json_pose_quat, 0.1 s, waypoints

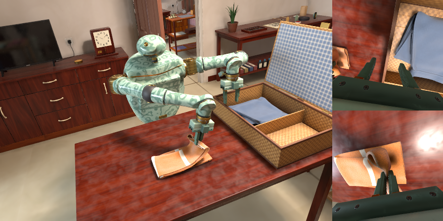R 631 21 857, 3 -26 -97, 1 97 -26, 8. L 507 296 956, 11 -8 -99, 8 99 -8, 60. Base. Camera 1447 -385 1596, -82 26 -51, 36 93 -10
{"right": {"position": [0.631, 0.021, 0.857], "rotation": [0.015, 0.005, 0.991, -0.130], "gripper": 0.008}, "left": {"position": [0.507, 0.296, 0.956], "rotation": [0.055, 0.037, 0.997, -0.040], "gripper": 0.060}, "base": [0.000, 0.000, 0.000]}

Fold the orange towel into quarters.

{"right": {"position": [0.630, 0.015, 0.865], "rotation": [0.014, 0.006, 0.991, -0.132], "gripper": 0.004}, "left": {"position": [0.508, 0.296, 0.956], "rotation": [0.054, 0.039, 0.997, -0.040]}}
